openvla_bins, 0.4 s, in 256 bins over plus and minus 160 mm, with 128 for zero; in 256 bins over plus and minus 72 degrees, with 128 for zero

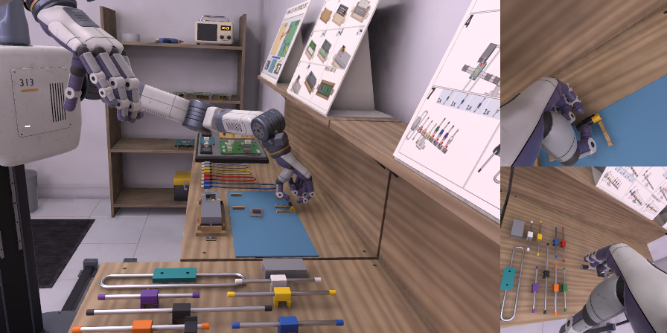R -215 -86 589, -5 96 28, 92 15 -35, 96, tips 15 -12 123, 21 106 124, 4 106 125, -13 107 122, -28 104 102. L 114 99 1109, -19 97 12, -97 -17 -15, 9, tips 17 -30 106, 18 -64 108, 6 -43 74, -10 -40 66, -22 -39 59. Base. Camera 1210, 5 -96 -28

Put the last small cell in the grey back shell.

128 128 128 128 128 128 255 128 128 128 128 128 128 128 128 128 128 128 128 128 128 128 127 141 131 129 131 114 23 128 128 128 128 128 128 128 128 128 128 128 128 128 128 128 128 128 128
